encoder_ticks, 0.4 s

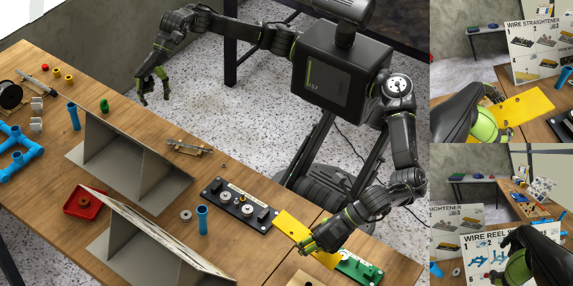R joints 118 48 -83 74 -97 77 -112, 616 -285 318, 27 47 -84, 87 -50 0, 31, tips 15 15 124, 15 78 126, 6 44 74, -10 40 66, -22 40 59. L joints 66 36 -22 70 66 -84 23, 635 274 132, 0 -54 -84, -100 0 0, 51, tips 15 -15 124, 24 -80 126, 6 -81 126, -10 -43 56, -22 -41 51. Torso joints 316. Base. Camera 1489 669 1497, -52 -44 -73, -63 78 -2
3389,2597,1098,2891,949,2919,775,31,15,15,124,15,78,126,6,44,74,-10,40,66,-22,40,59,2800,2460,1801,2843,2803,1093,2310,51,15,-15,124,24,-80,126,6,-81,126,-10,-43,56,-22,-41,51,316,0,0,2048

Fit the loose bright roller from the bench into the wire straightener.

3359,2547,1049,3023,826,2928,1055,31,15,15,124,15,79,126,6,43,74,-10,40,66,-21,40,58,2801,2460,1801,2843,2803,1093,2310,36,18,-47,116,23,-64,123,6,-65,122,-10,-43,55,-21,-41,52,316,0,0,2048
